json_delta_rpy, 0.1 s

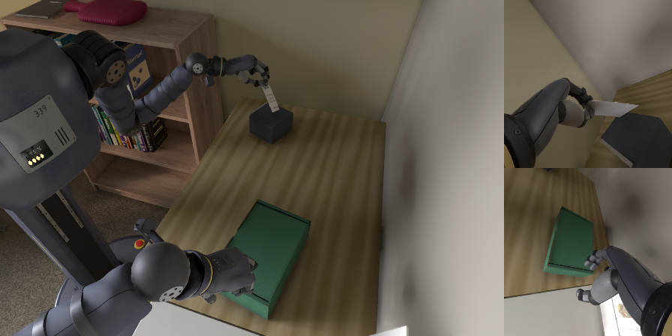R 557 -36 928, 1 -5 -100, 41 91 -5, 52, tips 15 14 124, 24 81 126, 6 80 125, -10 40 66, -22 39 60. L 326 612 962, 54 38 -75, -61 -44 -66, 0, tips 16 -42 123, 23 -54 124, 6 -58 124, -10 -42 57, -22 -41 52. Base. Camera 718 -240 1505, -32 63 -71, 89 45 -1

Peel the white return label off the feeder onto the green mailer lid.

{"left": {"position": {"x": 12.2, "y": -16.6, "z": 1.6}, "rotation": {"roll": 0.9, "pitch": -0.6, "yaw": -3.0}}}
